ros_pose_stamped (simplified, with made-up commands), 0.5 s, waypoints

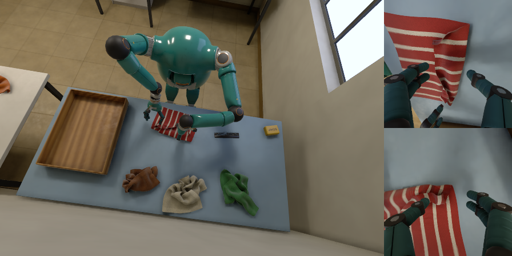R 411 -136 61, 45 -3 -89, -26 -96 -10, 72, tips 0 -45 145, 12 44 146, -12 44 146. L 462 44 70, -14 -11 -98, 98 -14 -13, 72, tips 0 45 145, 12 -44 147, -12 -44 147. Base. Camera 864 63 1117, -38 5 -92, -12 99 10
right_pose: {position: {x: 0.4110, y: -0.1359, z: 0.0606}, orientation: {x: -0.963, y: 0.139, z: -0.232, w: 0.016}}
right_gripper: {position: 0.0716}
right_thumb: {thumb_x: 0.0000, thumb_y: -0.0449, thumb_z: 0.1454}
right_index: {index_x: 0.0115, index_y: 0.0437, index_z: 0.1465}
right_middle: {middle_x: -0.0115, middle_y: 0.0439, middle_z: 0.1465}
left_pose: {position: {x: 0.4622, y: 0.0438, z: 0.0704}, orientation: {x: -0.748, y: -0.657, z: 0.089, w: 0.007}}
left_gripper: {position: 0.0724}
left_thumb: {thumb_x: 0.0000, thumb_y: 0.0454, thumb_z: 0.1453}
left_index: {index_x: 0.0115, index_y: -0.0440, index_z: 0.1466}
left_middle: {middle_x: -0.0115, middle_y: -0.0442, middle_z: 0.1467}
base: {forward: 0.0000, left: 0.0000, turn_left: 0.000}

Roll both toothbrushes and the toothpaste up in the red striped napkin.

right_pose: {position: {x: 0.4255, y: -0.1032, z: 0.0630}, orientation: {x: -0.911, y: 0.398, z: -0.106, w: 0.004}}
right_gripper: {position: 0.0719}
right_thumb: {thumb_x: 0.0000, thumb_y: -0.0452, thumb_z: 0.1453}
right_index: {index_x: 0.0115, index_y: 0.0437, index_z: 0.1463}
right_middle: {middle_x: -0.0115, middle_y: 0.0439, middle_z: 0.1461}
left_pose: {position: {x: 0.4623, y: 0.0405, z: 0.0679}, orientation: {x: -0.750, y: -0.654, z: 0.100, w: 0.014}}
left_gripper: {position: 0.0727}
left_thumb: {thumb_x: 0.0000, thumb_y: 0.0453, thumb_z: 0.1453}
left_index: {index_x: 0.0115, index_y: -0.0437, index_z: 0.1462}
left_middle: {middle_x: -0.0115, middle_y: -0.0448, middle_z: 0.1469}
